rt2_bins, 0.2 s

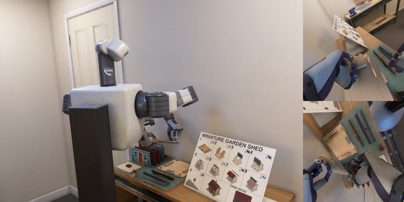R 424 -46 200, 94 -12 -31, -33 -10 -94, 22, tips 15 28 125, 24 65 125, 6 65 125, -10 40 66, -22 39 60. L 500 -141 172, -21 7 -97, 45 89 -3, 0, tips 18 -35 107, 22 -51 108, 7 -45 62, -10 -43 56, -22 -42 51. Base. Camera -943 -630 668, 91 39 -15, 38 -92 -7

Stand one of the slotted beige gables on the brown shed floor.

0 131 127 122 128 128 129 196 128 128 128 128 128 128 128 128 128 128 128 128 128 128 128 128 128 128 128 128 128 255 128 128 128 128 128 128 128 128 128 128 128 128 128 128 128 128 128 128
